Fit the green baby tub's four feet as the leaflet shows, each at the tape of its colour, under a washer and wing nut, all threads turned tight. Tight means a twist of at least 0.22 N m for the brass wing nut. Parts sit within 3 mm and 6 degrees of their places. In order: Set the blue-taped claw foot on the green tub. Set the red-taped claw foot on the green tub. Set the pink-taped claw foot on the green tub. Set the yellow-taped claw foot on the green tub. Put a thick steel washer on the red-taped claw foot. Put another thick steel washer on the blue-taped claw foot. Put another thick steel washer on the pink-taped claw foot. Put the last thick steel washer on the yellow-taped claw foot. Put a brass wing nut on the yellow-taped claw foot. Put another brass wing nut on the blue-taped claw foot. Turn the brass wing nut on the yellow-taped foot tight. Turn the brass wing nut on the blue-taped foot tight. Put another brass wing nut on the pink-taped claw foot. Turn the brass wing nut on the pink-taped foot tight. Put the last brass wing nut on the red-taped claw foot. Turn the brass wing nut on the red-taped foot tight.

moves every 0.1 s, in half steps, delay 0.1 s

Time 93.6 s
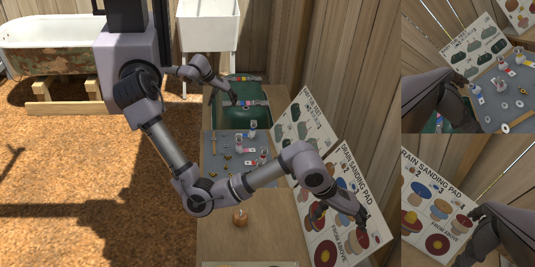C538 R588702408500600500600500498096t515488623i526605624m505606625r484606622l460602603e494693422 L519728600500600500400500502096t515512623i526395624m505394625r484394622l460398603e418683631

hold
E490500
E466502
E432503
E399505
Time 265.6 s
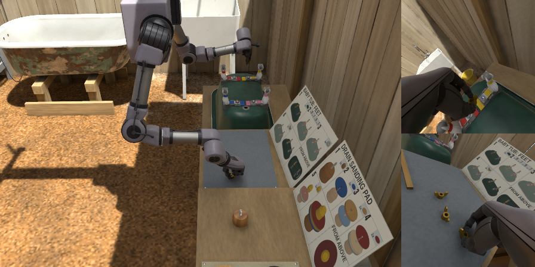C538 R527777530500600500585500553001t514535623i521559625m505544571r489540563l473538557e430706524 L563739733500600500473500404002t515465624i521441625m505455563r488457556l472460551e477708696

Rm500500497r500500497l500500498
Rm500500497l500500498
R500498500m500500497r500501497l500501498
R500484500
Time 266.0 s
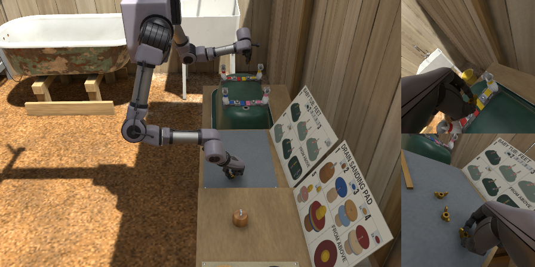C538 R527777530500600500585500553001t514535623i521559625m505544567r489540560l473538555e430706524 L563739733500600500473500404002t515465624i521441625m505455563r488457556l472460551e477708696

R500466500m500500497r500501498l500501498
R500442500
R504426502m500501498r500501498l500501498
R520416516500496500500
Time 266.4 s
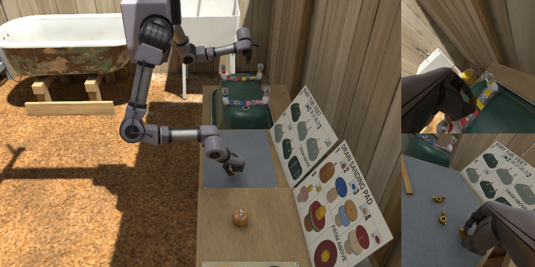C538 R527770531500600500585500553001t514535623i521559625m505544564r488541557l473539552e429704521 L563739733500600500473500404002t515465624i521441625m505455563r488457556l472460551e477708696

R540420534500490500500
R562438552500486500500
R578456563500482500500
R584468569502480502500
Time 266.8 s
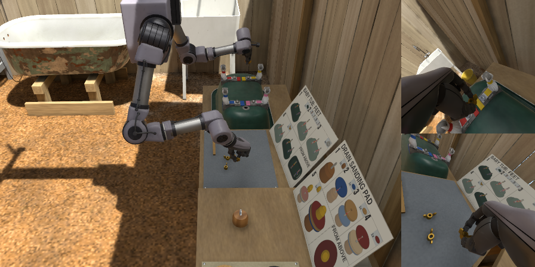C538 R534755536501600499582500557002t514535623i521559625m505545563r488542556l472539551e435706521 L563739733500600500473500404002t515465624i521441625m505455563r488457556l472460551e477708696

R584468569502480502500t504512496r500501500l500501500
R582468567500480500500
R582468567500480500500
R582470567500480500500
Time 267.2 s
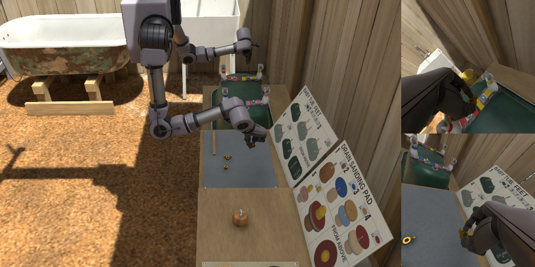C538 R551748550500600500573500568002t515535624i521559625m505545563r488543556l472540551e457714540 L564739733500600500473500404002t515465624i521441625m505455563r488457556l472460551e477708696

R582468567500480500500
R574470564498482500500
R566474556500484500500
R550482542500488500500
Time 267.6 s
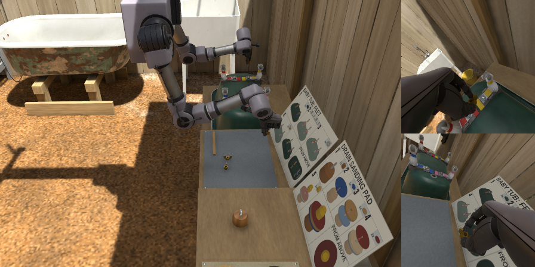C538 R568742564500600500562500578002t515535624i521559625m505545563r488543556l472540551e479712556 L564739733500600500473500404002t515465624i521441625m505455563r488457556l472460551e477708696

R532488526
R516494514500498498500
hold
hold
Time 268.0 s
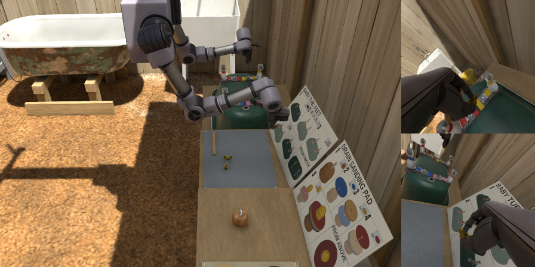C538 R576739571500600500558500582002t515535624i521559625m505545563r488543556l472540551e488709562 L564739733500600500473500404002t515465624i521441625m505455563r488457556l472460551e477708696

hold
L504502516
L510508536502500500500
L514520560
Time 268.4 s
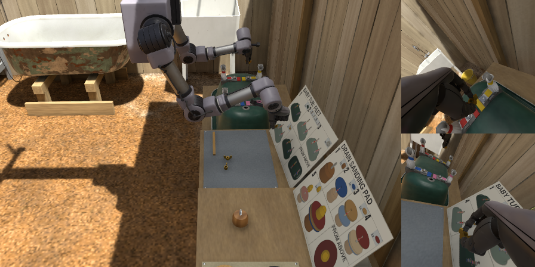C538 R576739570500600500558500582002t515535624i521559625m505545563r488543556l472540551e488709562 L564740735500600500473500404002t515465624i521441625m505455563r488457556l472460551e477708697

R500498500 L518534570502500500500
L514558556502500500500
L508578534
L502586512
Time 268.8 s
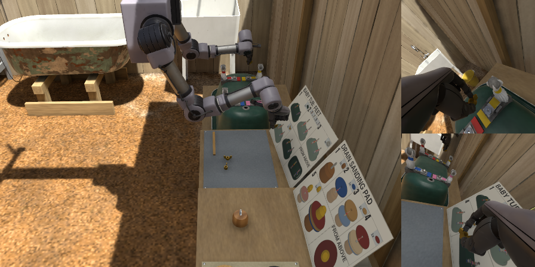C538 R576739571500600500558500582002t515535624i521559625m505545563r488543556l472540551e488709562 L567749747499600501473501404002t515465624i521441625m505455563r488457556l472460551e481705702

L500580502
L500562498
L500544498
L502522500
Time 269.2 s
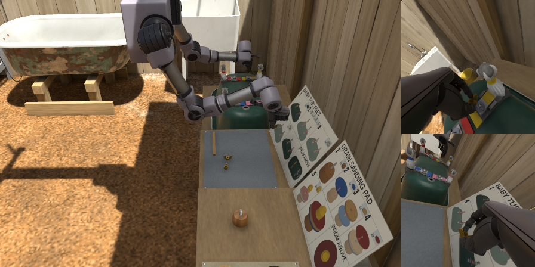C538 R576739570500600500558500582002t515535624i521559625m505545563r488543556l472540551e488709562 L567764748499600501473501404002t515465624i521441625m505455563r488457556l472460551e483706699

hold
L500500500
hold
hold
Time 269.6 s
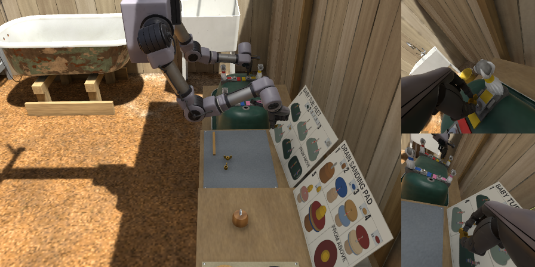C538 R576739570500600500558500582002t515535624i521559625m505545563r488543556l472540551e488709562 L568765748499600501473501404002t515465624i521441625m505455563r488457556l472460551e484706698

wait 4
L500504500504500498500
L500508498506500496500
L498512498504500496500
L500514498
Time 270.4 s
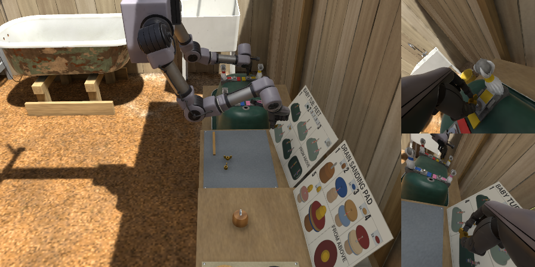C538 R576739570500600500558500582002t515535624i521559625m505545563r488543556l472540551e488709562 L567766748501600504473504404002t515465624i521441625m505455563r488457556l472460551e483706697

L500512500502500498500
L500510500
hold
L500502500
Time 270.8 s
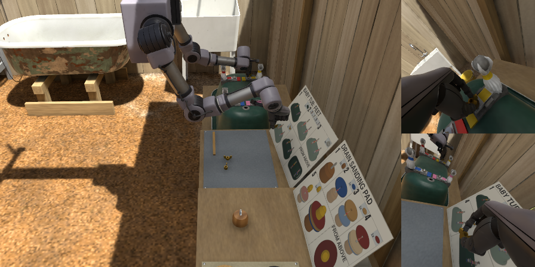C538 R576739570500600500558500582002t515535624i521559625m505545563r488543556l472540551e488709562 L567769748502600505473505404002t515465624i521441625m505455563r488457556l472460551e483707696

hold
hold
L500502500500510500500
L500502502500520500500
L500500502500530500500
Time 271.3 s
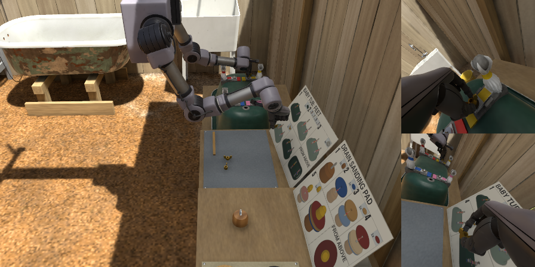C538 R576739570500600500558500582002t515535624i521559625m505545563r488543556l472540551e488709562 L567769748502600505470505405002t515465624i521441625m505455563r488457556l472460551e482707696

L500500502500534500500
L500502502500536500500
L500500500500532500500
L500500500500526500500
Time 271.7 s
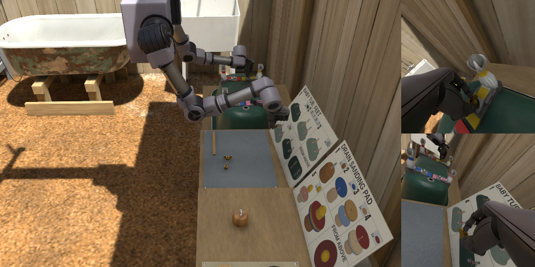C538 R576739570500600500558500582002t515535624i521559625m505545563r488543556l472540551e488709562 L567769748503600504449505414002t516465624i521441625m505455563r488457556l472460551e476707700

L502502500500520498500
hold
L500500500500504500500
hold
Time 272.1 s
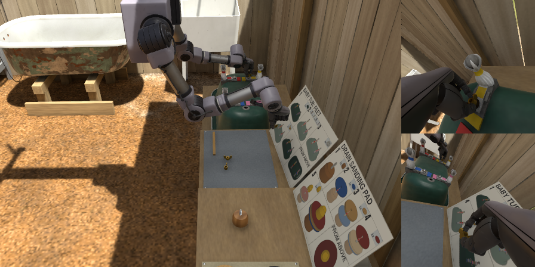C538 R576739570500600500558500582002t515535624i521559625m505545563r488543556l472540551e488709562 L567769748504600504438506422002t516465624i521441625m505455563r488457556l472460551e473707702

hold
Lt501489497i499511496
Lt500496499i499504499
Lt500501500i500499500
hold
Lt500501500i500499500
hold
Lt500503500i500497500
Lt500508500i501493500m500501503r500501503l500501502
Lt500511500i501490500m500501507r500501505l501502505
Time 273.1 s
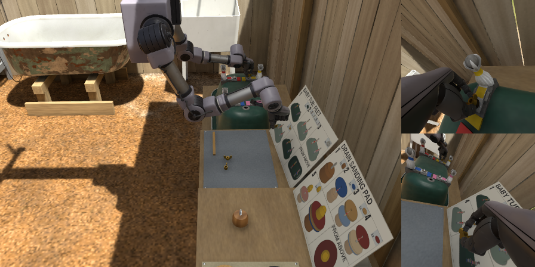C538 R576739570500600500558500582002t515535624i521559625m505545563r488543556l472540551e488709562 L567769748504600504437505422006t515468625i522439626m505455563r488457556l472460551e473707703

Lt500511500i501489500m500502507r500501505l501502506
Rt502512497i499486495 Lt500511500i501489500m500500506r500501505l500501505
Lm500500505r500501505l500500504
Lr500502504
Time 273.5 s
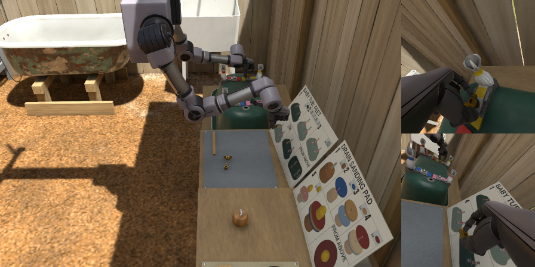C538 R576739570500600500558500582002t515535624i521559625m505545563r488543556l472540551e488709562 L567769748504600504437505422023t515480625i523426626m505457570r488458562l473462557e473707702

Li500499500
Lr500501501
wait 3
L492498486
L484494474
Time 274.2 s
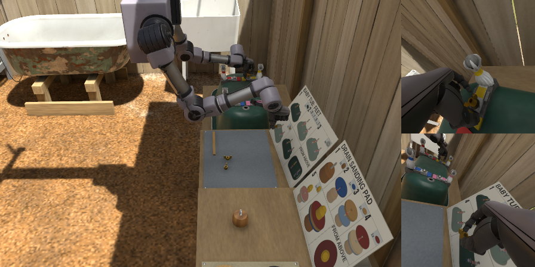C538 R576739570500600500558500582002t515534624i521558625m505545563r488543556l472540551e488709562 L567769748504600504437505422030t515485625i523422626m505457574r489460566l473462559e473707702

L488496472
L500500478
L506500476
L498500470
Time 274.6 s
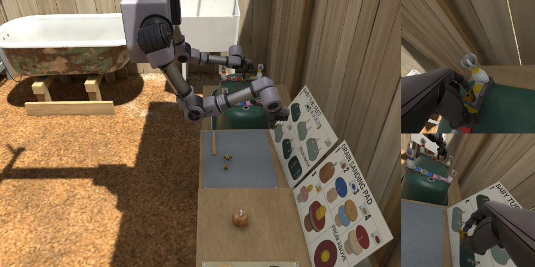C538 R576739570500600500558500582002t515534624i521558625m505545563r488543556l472540551e488709562 L566768744504600504437506422030t515485625i523422626m505457574r489460566l473462559e470708701

L480502470
L466502476i500503500
Rt504513496 L460502496i500505500
L462502514
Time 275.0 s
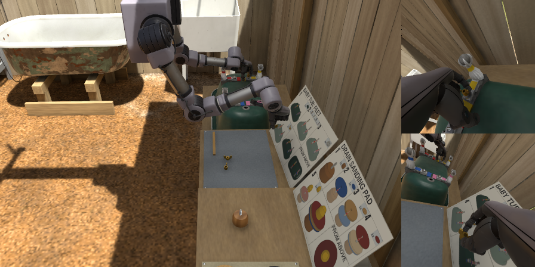C538 R576739570500600500558500582002t515534624i521558625m505545563r488543556l472540551e488709562 L563768738504600504437506422032t515485625i524419626m505457574r489460566l473462559e466710698

L472502532i500506499
L488502542i500504499
L508500542
L526500534
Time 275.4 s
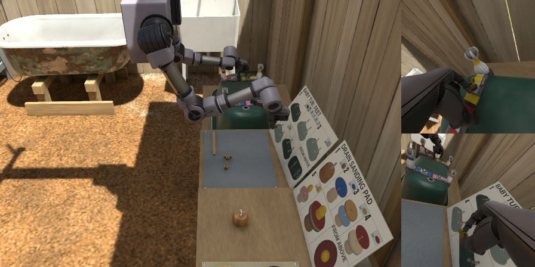C538 R576739570500600500558500582002t516534624i521558625m505545563r488543556l472540551e488709562 L557768743504600504437506423028t515485625i523426625m505457574r489460566l473462559e461708703

L538502516i501496501
L542502496i501494501
L536500476i501492501
L528498458i501493501
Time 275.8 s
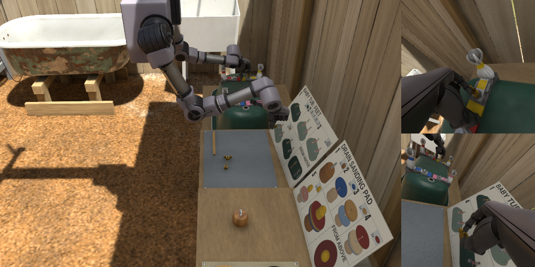C538 R576739571500600500558500582002t516534624i521558625m505545563r488543556l472540551e488709562 L563769747503600504437505422028t515485625i523427625m505457574r489460566l473462559e468708703

L504500454
L482500464
L464502480i500503500
L460502496i500505500
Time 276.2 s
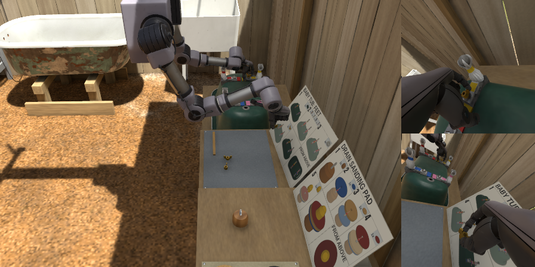C538 R576739570500600500558500582002t516534624i521558625m505545563r488543556l472540551e488709562 L564768739504600504437506422033t515485625i524417626m505457574r489460566l473462559e468710698

L464502516i500507499
Rt502513496i499488495 L472502534i499508499
L490502544i500507499
L510500544
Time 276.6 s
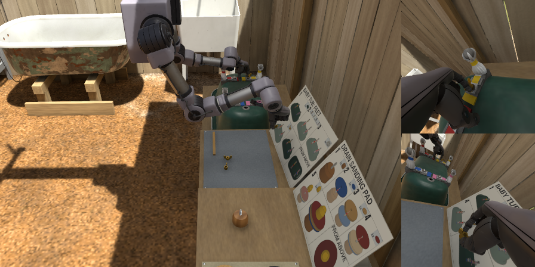C538 R576739570500600500558500582002t516534624i521558625m505545563r488543556l472540551e488709562 L558768741504600504437506423030t515485625i523423625m505457574r489460566l473462559e461709702

L530500530
L540502514i501496501
L540502492i501494501
L538500474i501491501
